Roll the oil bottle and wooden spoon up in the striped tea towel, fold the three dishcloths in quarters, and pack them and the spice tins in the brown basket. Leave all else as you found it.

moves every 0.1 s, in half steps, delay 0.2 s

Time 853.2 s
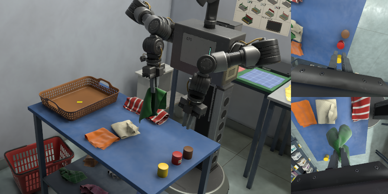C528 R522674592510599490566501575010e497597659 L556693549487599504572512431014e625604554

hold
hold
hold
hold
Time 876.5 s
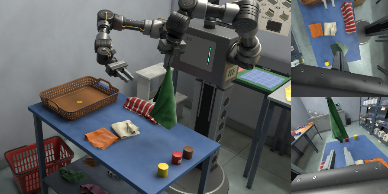C528 R492676623569530434431500427028e449631731 L532641588487598517593505538002e605576579

hold
hold
hold
hold
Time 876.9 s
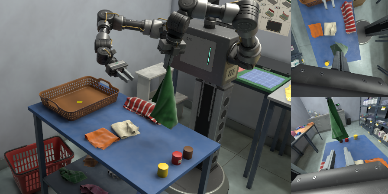C528 R492676623569530434431500427028e449631731 L532641588487598517593505538002e605576579

hold
hold
hold
hold
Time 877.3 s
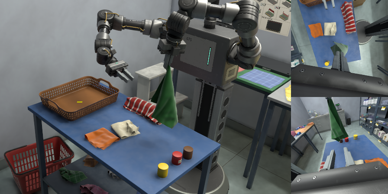C528 R492676623569530434431500427028e449631731 L532641588487598517593505538002e605576579

hold
hold
hold
hold
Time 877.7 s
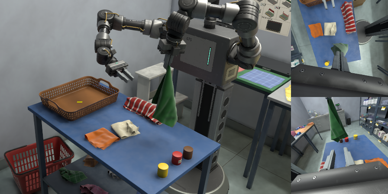C528 R492676623569530434431500427028e449631731 L532641588487598517593505538002e605576579

hold
hold
hold
hold
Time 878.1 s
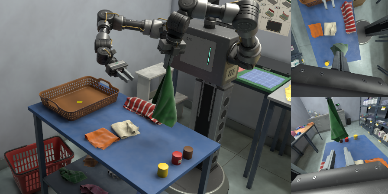C528 R492676623569530434431500427028e449631731 L532641588487598517593505538002e605576579

hold
hold
hold
hold
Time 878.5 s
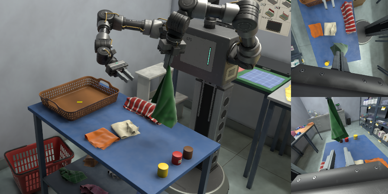C528 R492676623569530434431500427028e449631731 L532641588487598517593505538002e605576579

hold
hold
hold
hold
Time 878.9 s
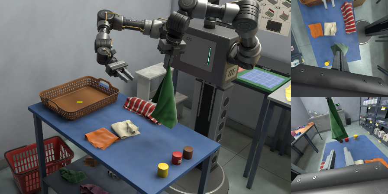C528 R492676623569530434431500427028e449631731 L532641588487598517593505538002e605576579

hold
hold
hold
hold
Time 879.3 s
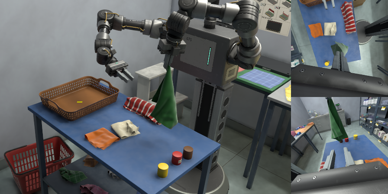C528 R492676623569530434431500427028e449631731 L532641588487598517593505538002e605576579

hold
hold
hold
hold
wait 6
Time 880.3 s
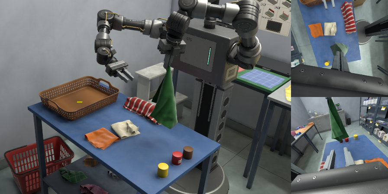C528 R492676623569530434431500427028e449631731 L532641588487598517593505538002e605576579

hold
hold
hold
hold
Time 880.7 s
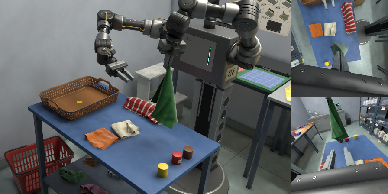C528 R492676623569530434431500427028e449631731 L532641588487598517593505538002e605576579

hold
hold
hold
hold
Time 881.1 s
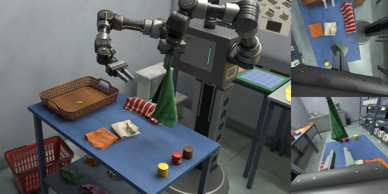C528 R492676623569530434431500427028e449631731 L532641588487598517593505538002e605576579

hold
hold
hold
hold
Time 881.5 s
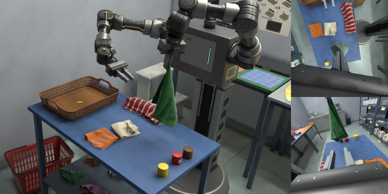C528 R492676623569530434431500427028e449631731 L532641588487598517593505538002e605576579

hold
hold
hold
hold
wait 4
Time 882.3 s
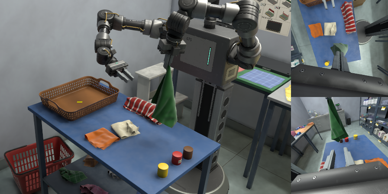C528 R492676623569530434431500427028e449631731 L532641588487598517593505538002e605576579

hold
hold
hold
hold
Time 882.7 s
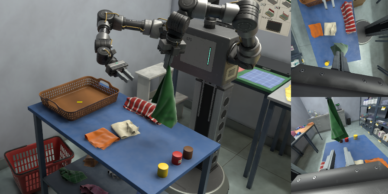C528 R492676623569530434431500427028e449631731 L532641588487598517593505538002e605576579

hold
hold
hold
hold
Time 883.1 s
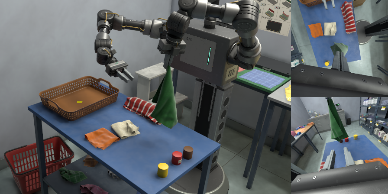C528 R492676623569530434431500427028e449631731 L532641588487598517593505538002e605576579

L499498502500502500500
L496498503497506501500
L496500503497510501500
L496500503498516504500
L496498503498522504500
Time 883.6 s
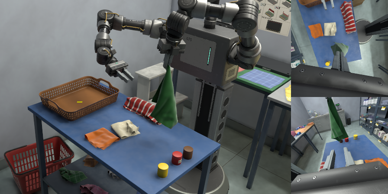C528 R492676623569530434431500427028e449631731 L531641588488598516594506535002e605576580

L498498504497526505500
L497500505494530506500
L495500504494532506500
L495500504494536506500
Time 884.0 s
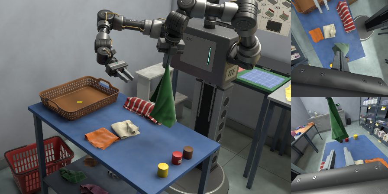C528 R492676623569530434431500427028e449631731 L531640589488598517598509518002e605575581

L495500504496538507500
L495500504496538507500
L495500504494538506500
L494500506494538506500
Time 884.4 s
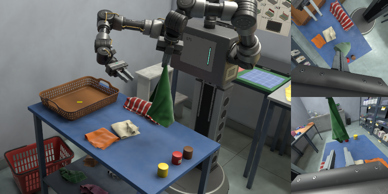C528 R492676623569530434431500427028e449631731 L529641590487598517599514491002e604574582

L496498507495536504500
L497498505497532505500
L496500503497528505500
L497502501497522505500
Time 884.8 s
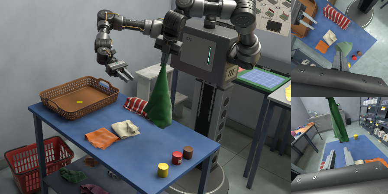C528 R492676623569530434431500427028e449631731 L528640591488598516592517464002e603573585

L499500502498518504500
L499498502499514502500
L499498502499508502500
hold
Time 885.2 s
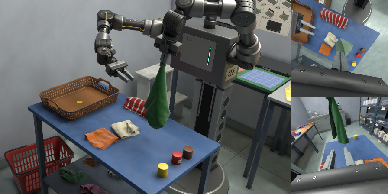C528 R492676623569530434431500427028e449631731 L528641591488598517584519449002e604572585

hold
hold
L500500500
hold
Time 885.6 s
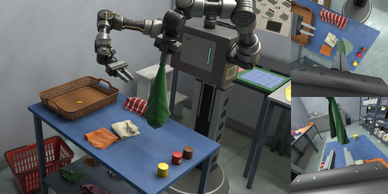C528 R492676623569530434431500427028e449631731 L528641591487598517583520447002e604572585

hold
hold
hold
hold
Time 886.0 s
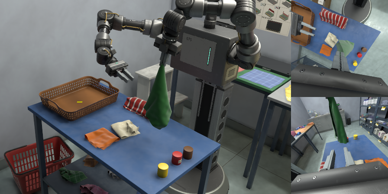C528 R492676623569530434431500427028e449631731 L528641591487598517583520447002e604572585

hold
hold
hold
hold
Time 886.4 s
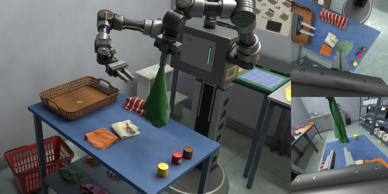C528 R492676623569530434431500427028e449631731 L528641591487598517583520447002e603572585

hold
hold
hold
hold
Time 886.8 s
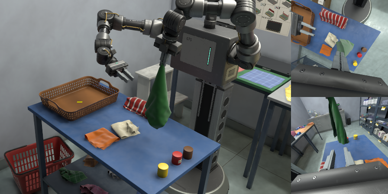C528 R492676623569530434431500427028e449631731 L528641591487598517583520447002e603572585

hold
hold
hold
hold
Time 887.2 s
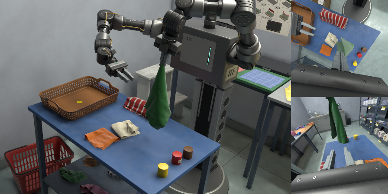C528 R492676623569530434431500427028e449631731 L528641591487598517583520447002e603572585

hold
hold
hold
hold
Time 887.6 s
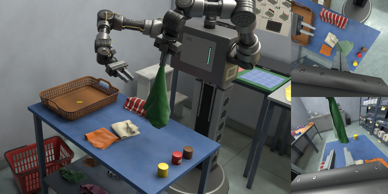C528 R492676623569530434431500427028e449631731 L528641591487598517583520447002e603572585

hold
hold
hold
hold
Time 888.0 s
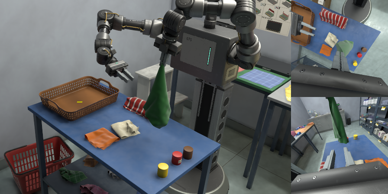C528 R492676623569530434431500427028e449631731 L528641591487598517583520447002e603572585

hold
hold
hold
hold
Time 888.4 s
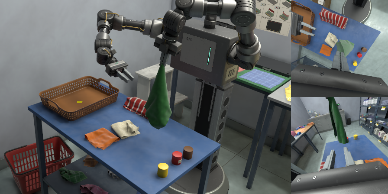C528 R492676623569530434431500427028e449631731 L528641591487598517583520447002e603572585

hold
hold
hold
hold
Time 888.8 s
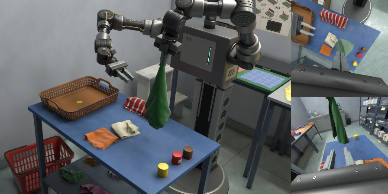C528 R492676623569530434431500427028e449631731 L528641591487598517583520447002e603572585

hold
hold
hold
hold
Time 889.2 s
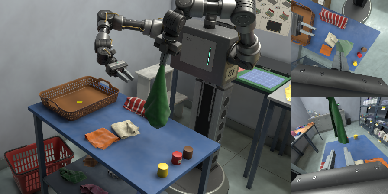C528 R492676623569530434431500427028e449631731 L528641591487598517583520447002e603572585

hold
hold
hold
hold
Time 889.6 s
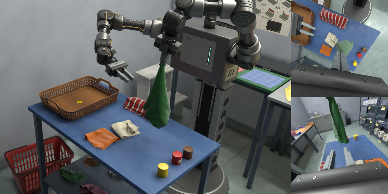C528 R492676623569530434431500427028e449631731 L528641591487598517583520447002e603572585

hold
hold
hold
hold
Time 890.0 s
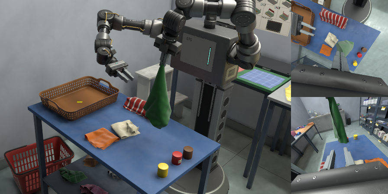C528 R492676623569530434431500427028e449631731 L528641591487598517583520447002e604572585

hold
hold
hold
hold
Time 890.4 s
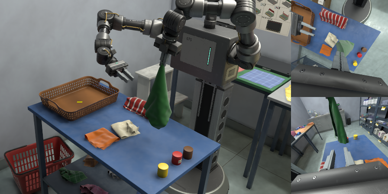C528 R492676623569530434431500427028e449631731 L528641591487598517583520447002e603572585

hold
hold
hold
hold
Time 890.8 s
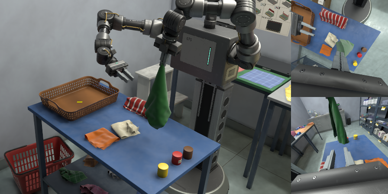C528 R492676623569530434431500427028e449631731 L528641591487598517583520447002e603572585

hold
hold
hold
hold
hold
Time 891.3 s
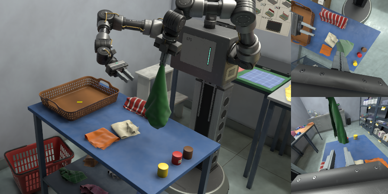C528 R492676623569530434431500427028e449631731 L528641591487598517583520447002e603572585

hold
hold
hold
hold
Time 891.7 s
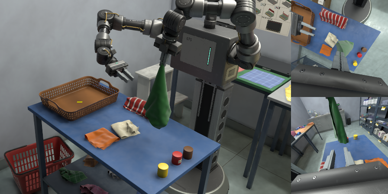C528 R492676623569530434431500427028e449631731 L528641591487598517583520447002e603572585

hold
hold
hold
hold
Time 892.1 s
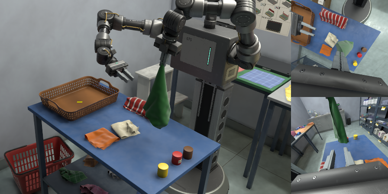C528 R492676623569530434431500427028e449631731 L528641591487598517583520447002e603572585

hold
hold
hold
hold
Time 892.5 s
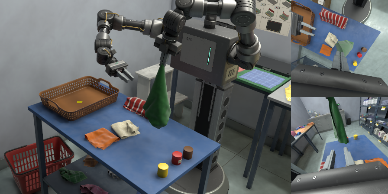C528 R492676623569530434431500427028e449631731 L528641591487598517583520447002e603572585

hold
hold
hold
hold
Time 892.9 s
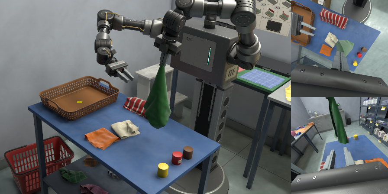C528 R492676623569530434431500427028e449631731 L528641591487598517583520447002e603572585

hold
hold
hold
hold
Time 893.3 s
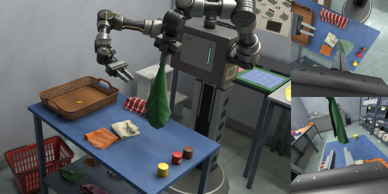C528 R492676623569530434431500427028e449631731 L528641591487598517583520447002e603572585

hold
hold
hold
hold
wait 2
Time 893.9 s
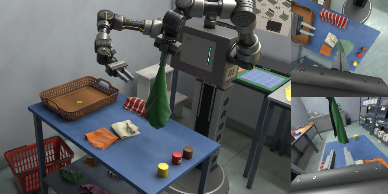C528 R492676623569530434431500427028e449631731 L528641591487598517583520447002e603572585

hold
hold
hold
hold
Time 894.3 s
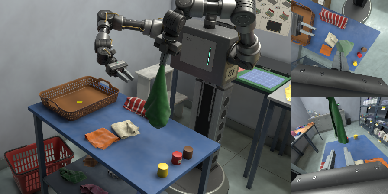C528 R492676623569530434431500427028e449631731 L528641591487598517583520447002e603572585

hold
hold
hold
hold
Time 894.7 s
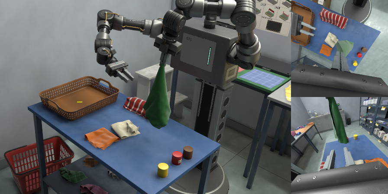C528 R492676623569530434431500427028e449631731 L528641591487598517583520447002e603572585

hold
hold
hold
hold
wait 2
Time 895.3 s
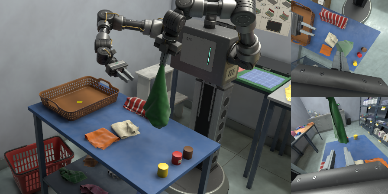C528 R492676623569530434431500427028e449631731 L528641591487598517583520447002e603572585

hold
hold
hold
hold
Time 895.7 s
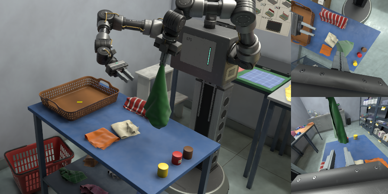C528 R492676623569530434431500427028e449631731 L528641591487598517583520447002e603572585

hold
hold
hold
hold
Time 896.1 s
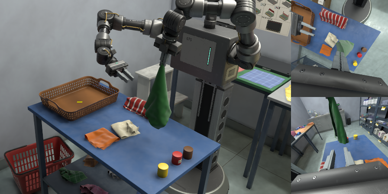C528 R492676623569530434431500427028e449631731 L528641591487598517583520447002e603572585

hold
hold
hold
hold
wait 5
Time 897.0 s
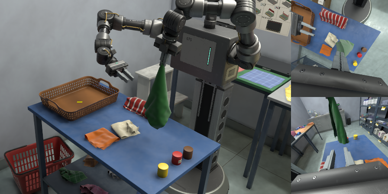C528 R492676623569530434431500427028e449631731 L528641591487598517583520447002e603572585

hold
hold
hold
hold
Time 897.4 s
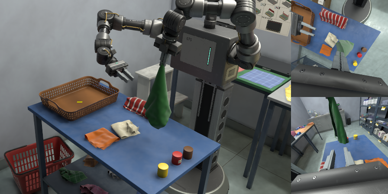C528 R492676623569530434431500427028e449631731 L528641591487598517583520447002e603572585

hold
hold
hold
hold
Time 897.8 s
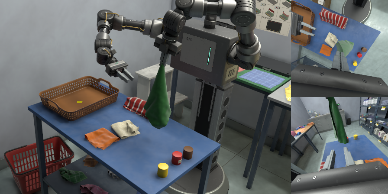C528 R492676623569530434431500427028e449631731 L528641591487598517583520447002e603572585

hold
hold
hold
hold
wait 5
